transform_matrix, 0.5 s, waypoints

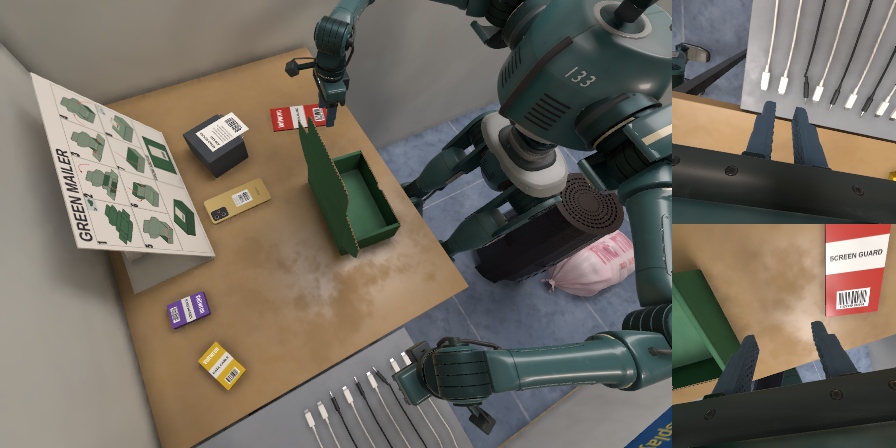R 488 -212 129, 2 0 -100, -3 -100 0, 55. L 532 417 123, 0 0 -100, 99 15 0, 18. Base. Camera 708 345 766, -20 -36 -91, -94 33 7
right matrix: 0.999 -0.031 0.023 0.488 -0.031 -1.000 0.003 -0.212 0.023 -0.004 -1.000 0.129; gripper: 0.055
left matrix: -0.152 0.988 -0.001 0.532 0.988 0.152 0.001 0.417 0.001 0.000 -1.000 0.123; gripper: 0.018
base: 0.000 0.000 0.000

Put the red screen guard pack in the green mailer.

right matrix: 0.992 -0.128 -0.005 0.528 -0.128 -0.992 -0.003 -0.324 -0.005 0.004 -1.000 0.117; gripper: 0.107
left matrix: -0.152 0.988 -0.001 0.532 0.988 0.152 0.001 0.418 0.001 0.000 -1.000 0.123
